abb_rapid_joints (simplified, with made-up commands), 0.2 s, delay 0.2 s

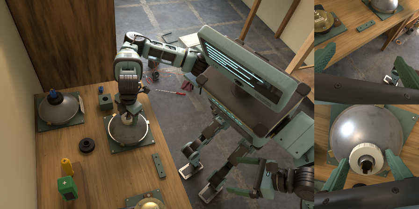R joints 135 52 -87 107 -80 100 -133, 495 -259 954, 1 0 -100, -17 99 0, 69. L joints 80 68 -8 139 -69 75 0, 376 199 1062, 34 -72 -60, -92 -39 -5, 110. Torso joints 321. Base. Camera 829 242 1807, -44 -44 -78, -78 62 9
T_ROB_R: MoveAbsJ [134.8,51.8,-86.6,107.3,-79.5,99.5,-133.1], v10, fine, tool0;
T_ROB_R: g_MoveTo 68.6;
T_ROB_L: MoveAbsJ [79.9,67.8,-7.6,139.3,-69.4,74.6,-0.3], v10, fine, tool0;
T_ROB_L: g_MoveTo 110.0;
Set_torso [321.1];
Set_base [0.0,0.0,0.0];

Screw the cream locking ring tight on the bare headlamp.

T_ROB_R: MoveAbsJ [134.9,51.8,-86.5,107.2,-79.4,99.7,-133.2], v10, fine, tool0;
T_ROB_R: g_MoveTo 47.6;
